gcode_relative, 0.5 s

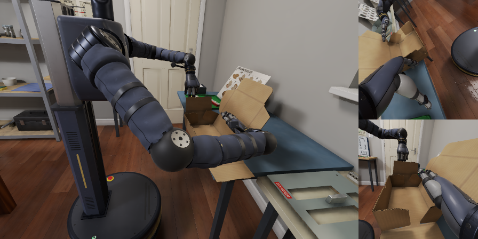R 507 -159 827, -36 59 -72, 40 79 46, 30, tips 56 103 74, 27 143 97, 4 154 102, -18 145 97, -40 123 85. L 437 203 866, -1 12 -99, -9 99 12, 96, tips 15 13 123, 23 -106 124, 6 -106 125, -10 -40 66, -22 -39 60. Base. Camera 209 -732 1182, 17 88 -44, 98 -16 6

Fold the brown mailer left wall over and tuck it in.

T1 G91 G1 X-1.8 Y-0.9 Z-5.1 A0.0 B0.0 C0.0 S30.3
